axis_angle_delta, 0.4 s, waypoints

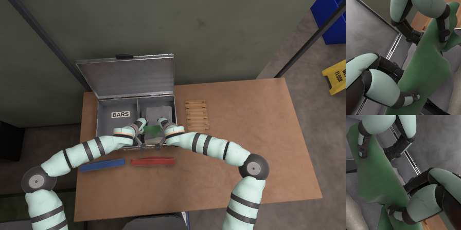R 576 -71 987, 0 0 -100, 93 36 0, 15, tips 18 24 104, 17 54 106, 3 49 104. L 582 22 986, -1 -1 -100, -89 45 0, 17, tips 18 -23 105, 18 -56 106, 3 -50 105. Base. Camera 309 -91 1891, 34 -3 -94, -8 -100 0

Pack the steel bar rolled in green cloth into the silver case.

right position: -0.2 -0.3 0.1; rotation: 0.20 -0.66 -0.72 0.8; gripper: 0.1; thumb: -0.2 2.3 -0.8; index: -0.1 -1.8 -0.7; middle: 0.0 -0.6 -0.2
left position: -0.2 -0.2 0.2; rotation: 0.04 0.11 -0.99 0.9; gripper: 0.3; thumb: -0.4 -1.8 -0.6; index: -0.1 1.5 -0.5; middle: 0.0 0.5 -0.2
base: 0.5 0.8 0.0
